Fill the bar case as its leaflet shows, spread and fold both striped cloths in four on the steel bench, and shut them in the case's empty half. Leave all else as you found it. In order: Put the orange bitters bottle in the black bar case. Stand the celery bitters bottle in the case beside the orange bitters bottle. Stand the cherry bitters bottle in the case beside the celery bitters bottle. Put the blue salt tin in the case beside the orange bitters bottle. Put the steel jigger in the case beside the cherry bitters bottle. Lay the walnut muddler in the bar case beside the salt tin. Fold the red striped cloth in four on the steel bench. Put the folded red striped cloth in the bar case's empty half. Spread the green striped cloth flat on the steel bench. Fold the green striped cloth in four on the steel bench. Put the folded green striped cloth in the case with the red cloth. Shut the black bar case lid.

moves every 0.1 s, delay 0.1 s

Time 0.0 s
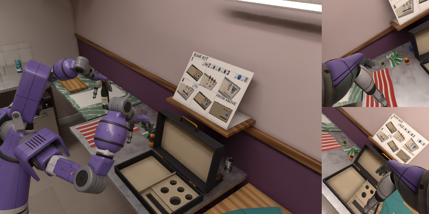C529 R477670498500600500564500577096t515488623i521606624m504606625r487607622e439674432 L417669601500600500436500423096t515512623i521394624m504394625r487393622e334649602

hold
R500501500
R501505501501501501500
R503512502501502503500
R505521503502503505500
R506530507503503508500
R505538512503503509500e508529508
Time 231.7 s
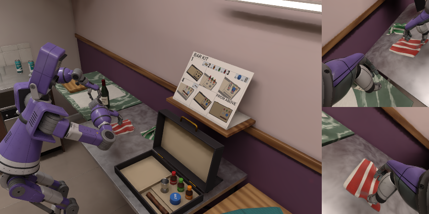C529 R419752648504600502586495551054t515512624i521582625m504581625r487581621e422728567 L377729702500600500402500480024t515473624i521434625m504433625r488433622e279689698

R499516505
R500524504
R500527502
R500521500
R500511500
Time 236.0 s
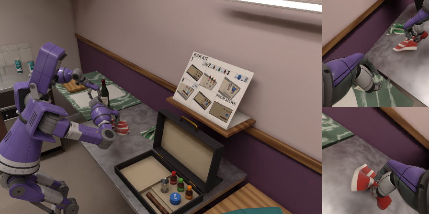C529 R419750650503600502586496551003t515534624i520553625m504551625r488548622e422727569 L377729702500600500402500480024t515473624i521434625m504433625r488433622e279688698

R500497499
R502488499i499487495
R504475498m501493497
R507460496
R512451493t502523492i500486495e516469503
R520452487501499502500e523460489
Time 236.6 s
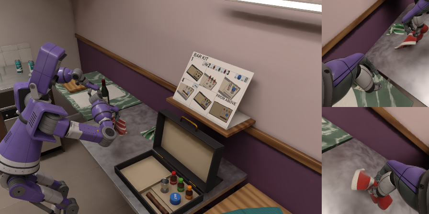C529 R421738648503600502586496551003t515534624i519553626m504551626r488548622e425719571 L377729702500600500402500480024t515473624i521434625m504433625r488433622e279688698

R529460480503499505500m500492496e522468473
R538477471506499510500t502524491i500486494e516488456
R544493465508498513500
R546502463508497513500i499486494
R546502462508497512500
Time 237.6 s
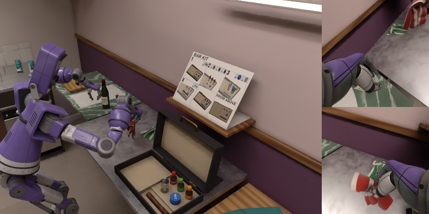C529 R458723613473594522580509559003t516533625i522552626m503550625r488548622e430712523 L377729702500600500402500480024t515473624i521434625m504433625r488433622e279689698

R516485449501496492500
R514484447501496492500
R514484447501496492500
R517486449500497492500
R522488450499499492500
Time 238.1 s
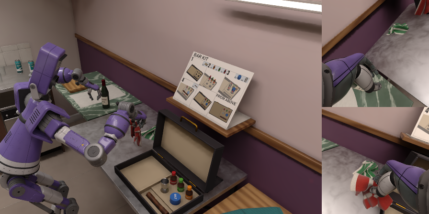C529 R467715586486596522576496564003t516533625i522552626m503550625r488548622e421701499 L377729702500600500402500480024t515473624i521434625m504433625r488433622e279689698

R528491453496501491500
R532493456493504490500
R535495459492506490500
R536497462492506491500
R531499469494504492500
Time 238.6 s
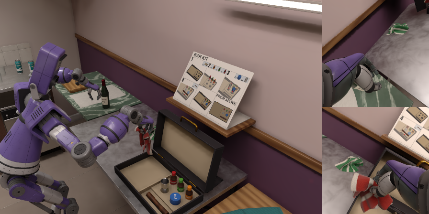C529 R484711562503599514578489561003t516533625i522552626m503550626r488548622e415692491 L377729702500600500402500480024t515473624i521434625m504433625r488433622e279689698

R522500479495503494500
R511500489
R503500497
hold
hold
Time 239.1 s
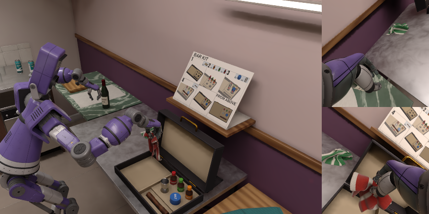C529 R492711554510599508580487559003t516533625i522552626m503550626r488548622e415692491 L377729702500600500402500480024t515473624i521434625m504433625r488433622e279689698

hold
hold
hold
R503508499
R506519499
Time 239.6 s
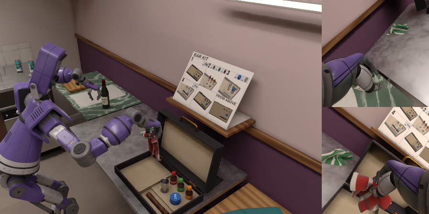C529 R492711554510599508580487559003t516533625i522552626m503550626r488548622e415692491 L377729702500600500402500480024t515473624i521434625m504433625r488433622e279689698

R510532498501500499500
R511538496
R502536490501500498500
R491531485502500497500e482442484
R481523482503500496500e478430487
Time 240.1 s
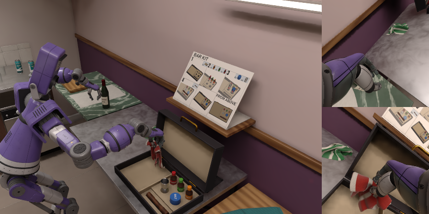C529 R495728552512599509579485559003t516533625i522552626m503551626r488548622e410682486 L377730702500600500402500480024t515473624i521434625m504433625r488433622e279688698

R476519479503501496500
R474522477503501496500
R473523477503500496500
R472527479504500496500m501492496e490474502
R472528480504500496500e497474509
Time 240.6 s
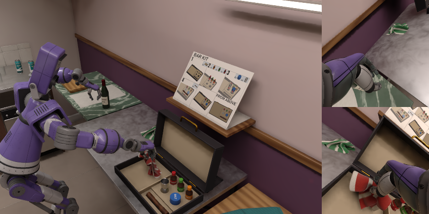C529 R482740541520597514578476558003t516534625i522552626m503551626r488548622e401661484 L377729702500600500402500480024t515473624i521434625m504433625r488433622e279688698

R474527481502500497500e501484508
R476525483502500497500
R482526487
R488528492500500501500
R495523497
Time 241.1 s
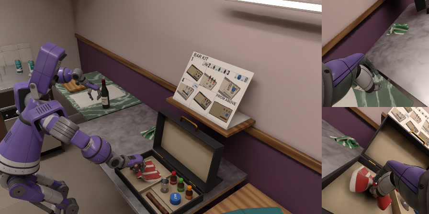C529 R471754532525595518577469556003t516534625i522552626m503551626r488548622e402659486 L377729702500600500402500480024t515473624i521434625m504433625r488433622e279688698

R499516500499500502500
R501508501
R501503500499500501500
R500501500
hold
